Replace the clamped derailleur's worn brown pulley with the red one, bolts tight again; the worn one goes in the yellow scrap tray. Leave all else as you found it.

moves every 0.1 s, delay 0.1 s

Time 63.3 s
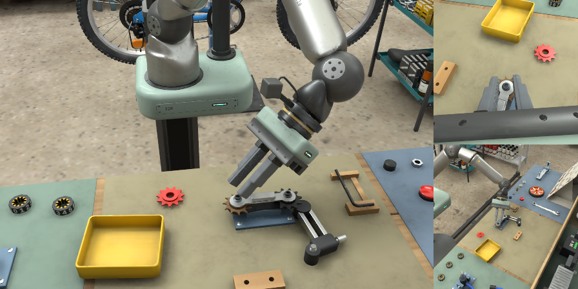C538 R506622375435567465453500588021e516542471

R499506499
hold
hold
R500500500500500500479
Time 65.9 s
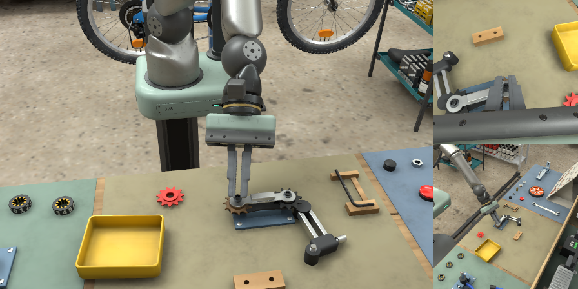C538 R507623373498568427400500503008e498525485

R501501501500487500500
R501501501500487500500
R501501501500487500500
R501501501501486500500
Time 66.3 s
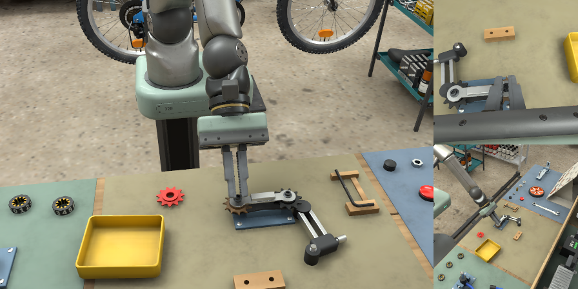C538 R508623374512568427401500483008e480523480

R501501500501486500500
R501501500500485499500
R501501501500484499500
R501501501501484500500
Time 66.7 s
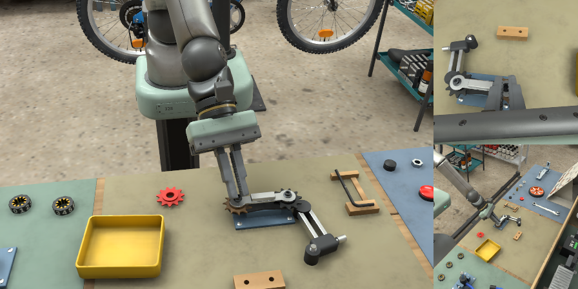C538 R508623374529568432408500461008e462524475

R501501501501482500500
R501501501500479500500
R501500501500478499500
R501500501501479499500
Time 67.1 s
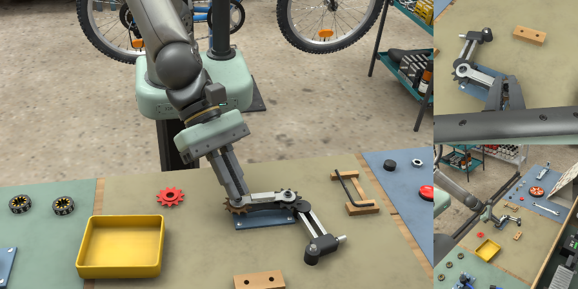C538 R509623374547568444424500435008e441531470

R501499501500482499500
R500498501499486499500
R500498501500492499500e494505497
R500497500500497500500
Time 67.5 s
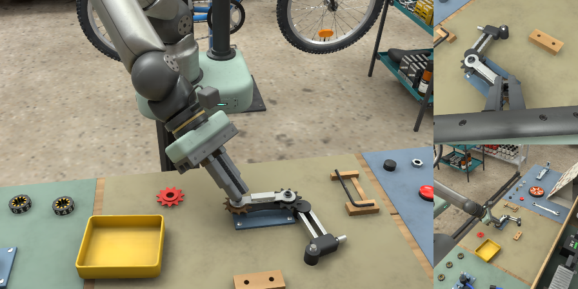C538 R509623374559567455439500421008e433537466

hold
hold
R500499500
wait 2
R500497500
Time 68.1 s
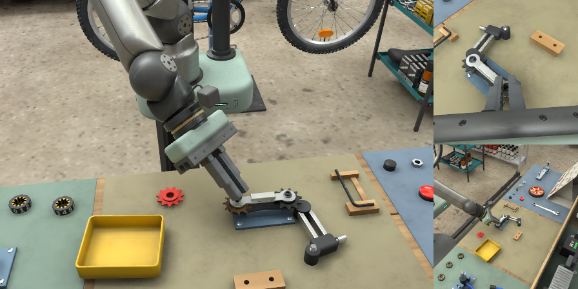C538 R509623374559568455440500420008e434536467

R500495500
R500493500e506495504
R500492499e509493505
R502495495501503500500e514493502
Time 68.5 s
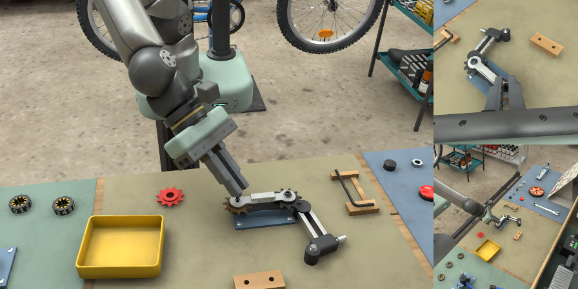C538 R509620374559568455440500420008e436534468

R503499489502508501500e522492499
R505502482502514502500e537490497
R507502477502518503500e551488497
R508501474501520502500e552492497
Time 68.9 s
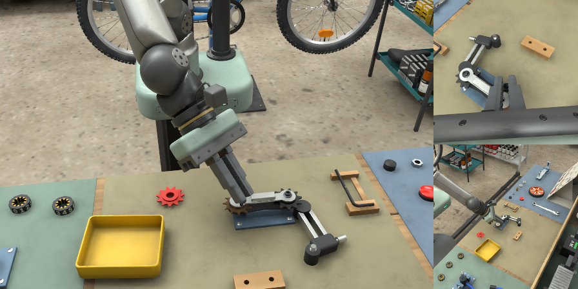C538 R511620367548570448426501433008e451530467

R508502474500520501500e550496496
R507504475499520501500
R507504475498520500500
R507505475498520500500
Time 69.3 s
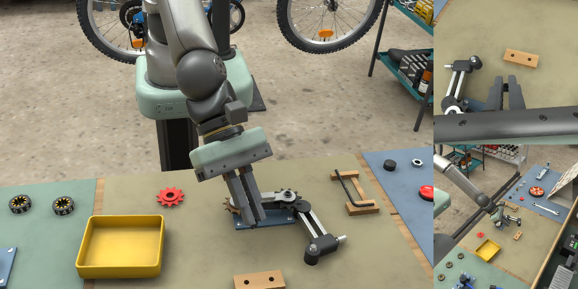C538 R514622356530570435409500458008e473530465

R506505478497517500500
R506504484497513499500
R502502491498508499500
R502501496
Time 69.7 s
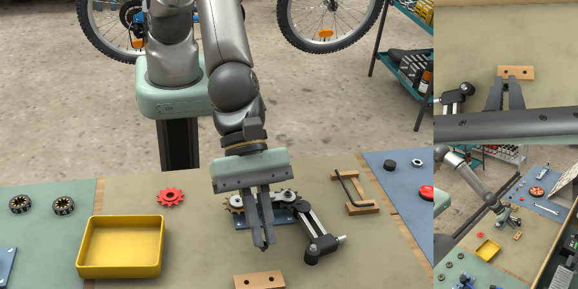C538 R517623348518568428403501477008e491534465

hold
hold
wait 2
R500501497
R501502493
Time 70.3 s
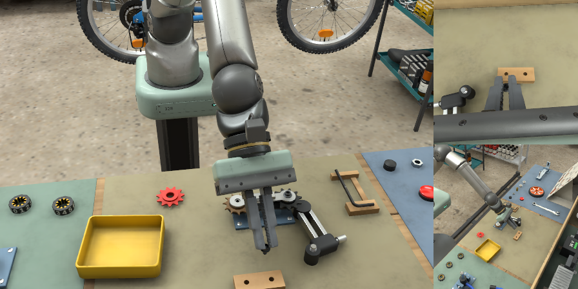C538 R517623348517567428403500477008e491535464

R503503488
R504503485
R504504486
R503504488
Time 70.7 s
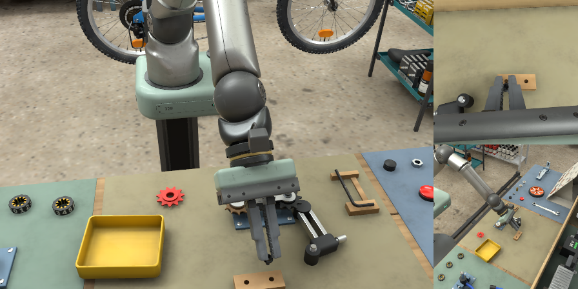C538 R518625342517568428403500477008e494539460

R502506493
R501507497
R500507500
R500507500
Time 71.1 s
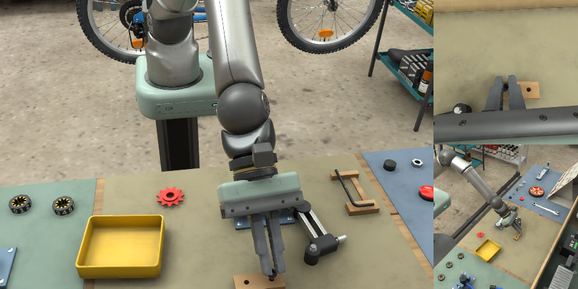C538 R519627340517567428403500477008e494541458

R500506500
R500504500
hold
hold
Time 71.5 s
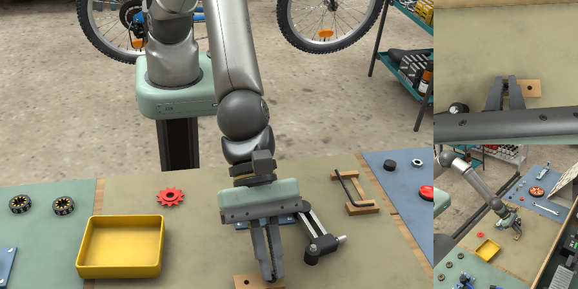C538 R519630340517567428403500477008e494541457

R500500500500500500512
hold
hold
hold
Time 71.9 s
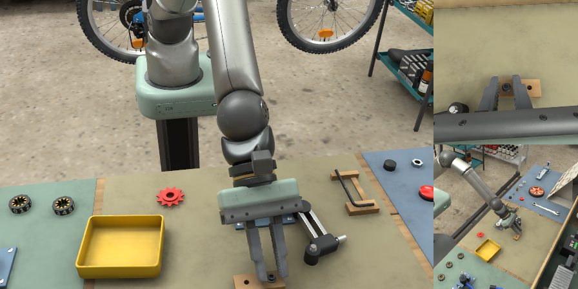C538 R519630340517567428403500477020e493541457

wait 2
R500496500
R500493500
R500494503501497502500
R499497507503493504500e498496504
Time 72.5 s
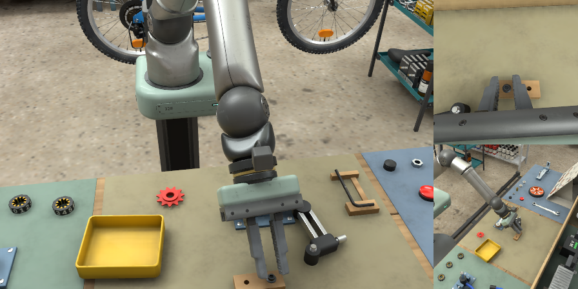C538 R519628340518568429403499475020e494540458

R498496513506487505500e490494504
R499495518508480507506e484492503
R498494522509474508500
R498494526509471507500
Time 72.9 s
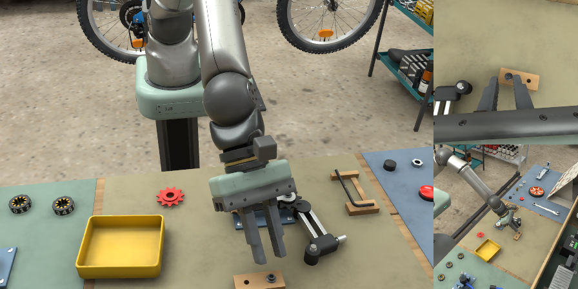C538 R518626348529577443415494448026e487537459

R497494528508469505500
R497494528507467503500
R497494527506466501500
R498493527505467499500
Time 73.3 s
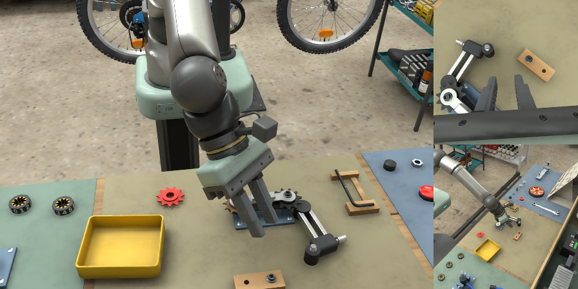C538 R517623360546584470450497414026e476536459

R498494528503467496500
R498495527502468494500
R497496524501471493500
R498496520500476492500
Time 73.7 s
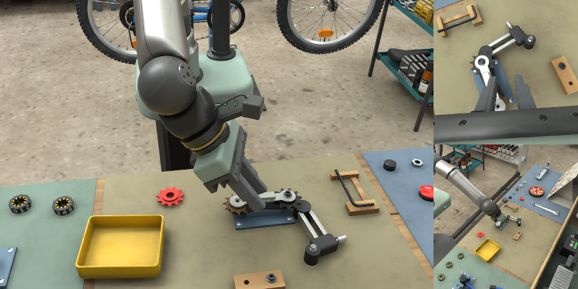C538 R516620372559580498495501400026e468538456

R499497515500483493500
R499499509500489495500
R500500504
hold
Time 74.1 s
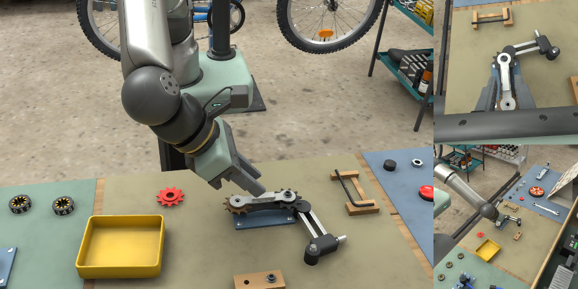C538 R515619376565576509513500401026e464540454

R501500501500500500500
hold
hold
R502504500
R504508500
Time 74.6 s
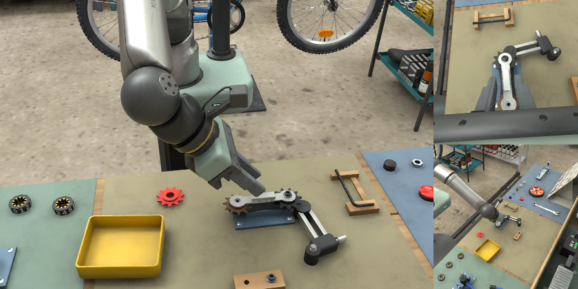C538 R516619376565576509513500401026e465540454

R505511501
R504511501500499500500
R502509500
R501507499
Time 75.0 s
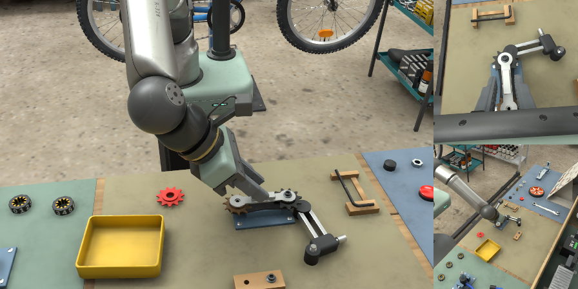C538 R518624377565576509514500401026e465541452

R500503500
hold
hold
R500500500500500500474
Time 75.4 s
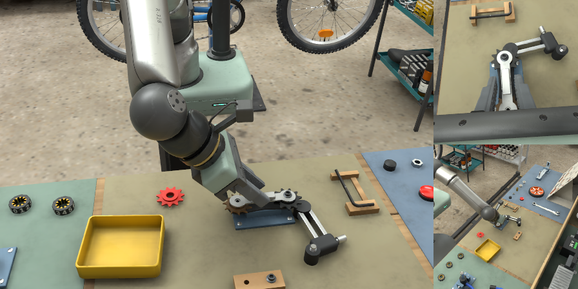C538 R518625377565576509514500401026e465542452

hold
hold
hold
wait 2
R500499500500500502500
